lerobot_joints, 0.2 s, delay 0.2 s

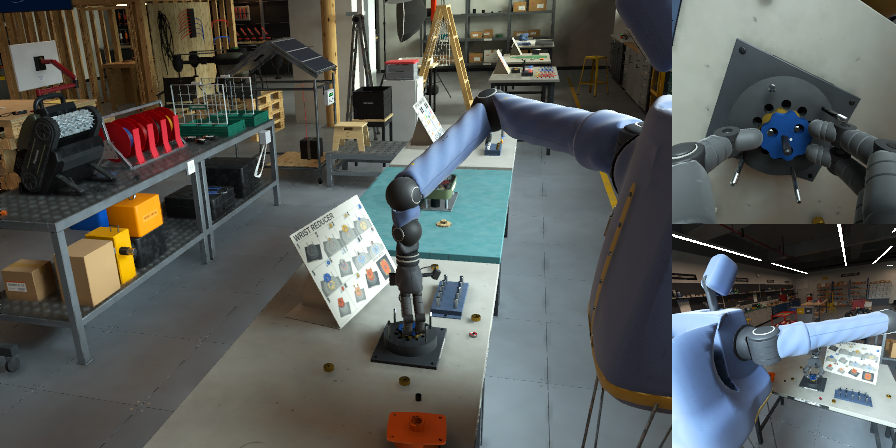R joints 97 54 -117 122 -67 -4 44, 588 -292 58, -4 8 -100, -37 93 8, 50, tips 0 -36 162, 15 36 164, -15 37 164. Torso joints 780. Base. Camera 282 1134 871, 31 -89 -33, -95 -31 -5
{"j1.pos": 96.9, "j2.pos": 54.4, "j3.pos": -117.2, "j4.pos": 122.3, "j5.pos": -66.6, "j6.pos": -4.4, "j7.pos": 43.6, "grip.pos": 33, "thumb_x.pos": 0.0, "thumb_y.pos": -35.6, "thumb_z.pos": 162.2, "index_x.pos": 15.2, "index_y.pos": 36.5, "index_z.pos": 164.3, "middle_x.pos": -15.2, "middle_y.pos": 36.9, "middle_z.pos": 164.4, "t1.pos": 780.0, "forward.pos": 0.0, "left.pos": 0.0, "turn_left.pos": 0.0}

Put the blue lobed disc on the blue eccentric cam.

{"j1.pos": 98.0, "j2.pos": 54.8, "j3.pos": -116.5, "j4.pos": 123.0, "j5.pos": -67.7, "j6.pos": -3.3, "j7.pos": 44.1, "grip.pos": 33, "thumb_x.pos": 0.0, "thumb_y.pos": -36.3, "thumb_z.pos": 163.0, "index_x.pos": 15.2, "index_y.pos": 36.2, "index_z.pos": 164.5, "middle_x.pos": -15.2, "middle_y.pos": 36.7, "middle_z.pos": 164.5, "t1.pos": 779.9, "forward.pos": 0.0, "left.pos": 0.0, "turn_left.pos": 0.0}
